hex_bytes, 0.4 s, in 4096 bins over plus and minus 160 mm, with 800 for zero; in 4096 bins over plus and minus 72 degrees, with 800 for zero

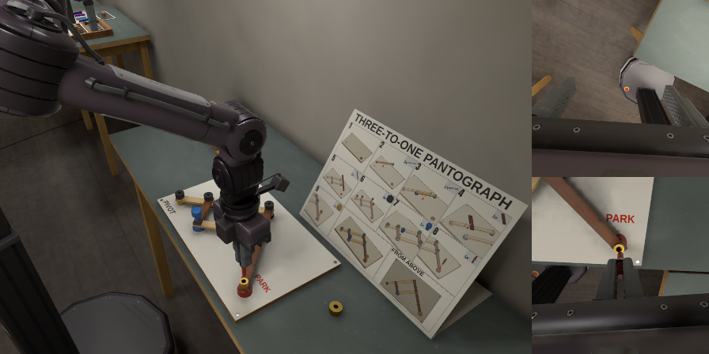R -49 586 529, 0 100 0, 65 0 -76, 7. L -565 349 1270, 0 100 0, 79 0 -61, 110. Base. Camera 704, -1 60 80, 100 1 0

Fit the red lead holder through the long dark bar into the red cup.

7FC803850800800800FED806801802800800800000800800800
